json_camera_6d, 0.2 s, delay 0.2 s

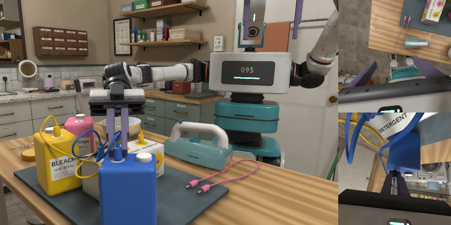R -105 74 509, 14 70 -70, 98 -3 17, 15. L 305 -235 758, -1 98 21, -93 -8 35, 128. Base. Camera 1224, 1 -98 -21
{"right": {"position": [-0.105, 0.074, 0.509], "rotation": [-0.097, 0.710, 0.698, 0.985, -0.034, 0.171], "gripper": 0.015}, "left": {"position": [0.305, -0.235, 0.758], "rotation": [-0.356, 0.192, -0.915, -0.934, -0.083, 0.346], "gripper": 0.128}, "base": [0.000, 0.000, 0.000]}

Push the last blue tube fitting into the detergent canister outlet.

{"right": {"position": [-0.105, 0.072, 0.510], "rotation": [-0.101, 0.693, 0.713, 0.984, -0.035, 0.173], "gripper": 0.000}, "left": {"position": [0.304, -0.234, 0.756], "rotation": [-0.356, 0.193, -0.914, -0.934, -0.082, 0.346], "gripper": 0.128}, "base": [0.000, 0.000, 0.000]}
